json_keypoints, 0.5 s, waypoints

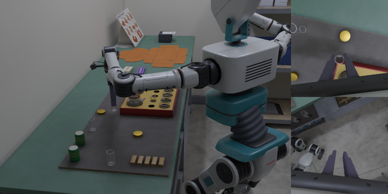R 405 -377 183, 0 0 -100, 25 -97 0, 24. L 454 434 80, 1 0 -100, 91 -41 0, 29. Base. Camera -924 1153 802, 76 -50 -41, -56 -82 -3
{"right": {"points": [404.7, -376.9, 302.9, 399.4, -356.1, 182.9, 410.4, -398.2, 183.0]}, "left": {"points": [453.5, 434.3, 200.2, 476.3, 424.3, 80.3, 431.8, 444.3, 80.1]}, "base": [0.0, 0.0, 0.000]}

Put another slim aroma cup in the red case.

{"right": {"points": [404.6, -377.0, 302.9, 399.4, -356.2, 182.8, 410.3, -398.3, 182.9]}, "left": {"points": [461.9, 349.9, 303.6, 482.3, 340.8, 183.7, 442.0, 358.9, 183.6]}, "base": [-0.3, 0.0, 0.000]}
